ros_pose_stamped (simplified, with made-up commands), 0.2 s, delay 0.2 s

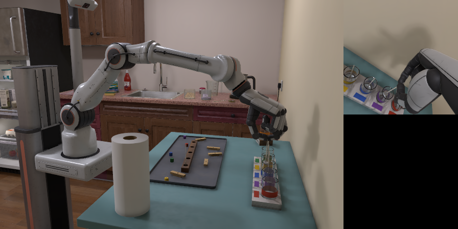R 868 16 178, 8 1 -100, 99 11 8, 0, tips 24 56 154, 27 74 156, 9 64 89, -15 61 79, -31 60 72. Base. Camera 938 -971 486, -39 89 -22, 92 40 0
pose: {position: {x: 0.8684, y: 0.0157, z: 0.1782}, orientation: {x: 0.665, y: 0.746, z: 0.029, w: 0.025}}
gripper: {position: 0.0000}
thumb: {thumb_x: 0.0242, thumb_y: 0.0560, thumb_z: 0.1540}
index: {index_x: 0.0266, index_y: 0.0738, index_z: 0.1563}
middle: {middle_x: 0.0094, middle_y: 0.0641, middle_z: 0.0887}
ring: {ring_x: -0.0145, ring_y: 0.0607, ring_z: 0.0794}
little: {little_x: -0.0313, little_y: 0.0597, little_z: 0.0720}
base: {forward: 0.0000, left: 0.0000, turn_left: 0.000}

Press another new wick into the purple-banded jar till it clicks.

pose: {position: {x: 0.8846, y: 0.0065, z: 0.1214}, orientation: {x: 0.666, y: 0.745, z: 0.033, w: 0.033}}
thumb: {thumb_x: 0.0264, thumb_y: 0.0662, thumb_z: 0.1490}
index: {index_x: 0.0286, index_y: 0.0638, index_z: 0.1503}
middle: {middle_x: 0.0093, middle_y: 0.0642, middle_z: 0.0887}
ring: {ring_x: -0.0148, ring_y: 0.0610, ring_z: 0.0789}
little: {little_x: -0.0304, little_y: 0.0590, little_z: 0.0723}
base: {forward: -0.0001, left: 0.0001, turn_left: 0.000}
